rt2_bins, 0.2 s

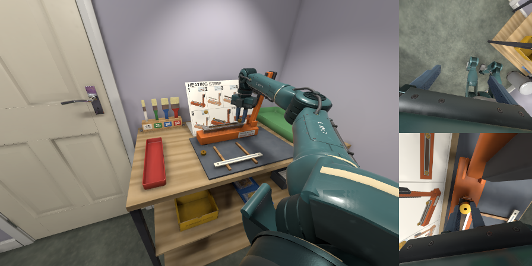R 425 -645 106, 0 0 -100, -100 -6 0, 23. L 309 279 219, 0 0 -100, 0 -100 0, 110. Base. Head -42 29. Camera 97 -61 383, 65 -58 -49, -67 -74 0

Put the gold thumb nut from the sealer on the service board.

0 128 128 129 128 128 204 255 128 128 128 128 128 128 0 128 128 128 128 128
